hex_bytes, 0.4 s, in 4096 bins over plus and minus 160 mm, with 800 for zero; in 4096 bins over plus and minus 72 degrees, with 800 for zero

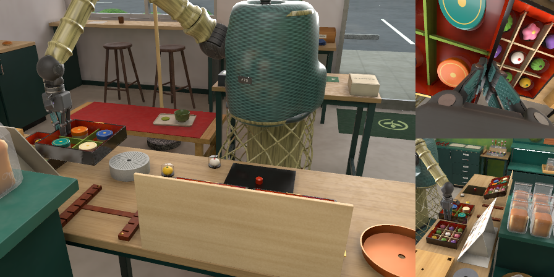R -533 514 1199, 1 100 1, -96 1 28, 6. Base. Camera 1460, -1 42 91, 100 1 0

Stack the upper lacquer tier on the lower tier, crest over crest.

7F89FA8117F580A7FFFFF800800800
